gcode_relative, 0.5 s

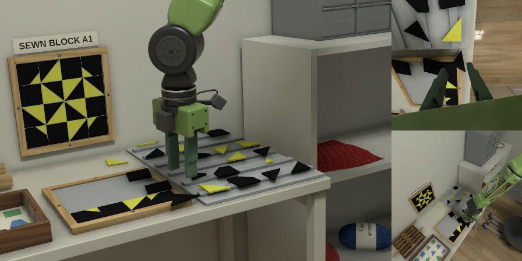R 802 170 68, 5 -4 -100, -93 36 -6, 42. Base. Camera 241 1071 442, 49 -83 -27, -87 -49 -5

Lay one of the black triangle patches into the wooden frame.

G91 G1 X4.5 Y3.6 Z-26.9 A0.5 B-0.2 C-2.4 S42.4
